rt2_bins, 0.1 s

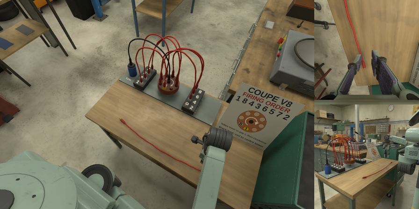R 553 -319 115, -1 -9 -100, 99 -12 0, 27. Base. Camera 320 -214 851, 42 27 -86, 53 -85 -1

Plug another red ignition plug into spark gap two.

0 122 110 121 122 127 145 198 128 128 128
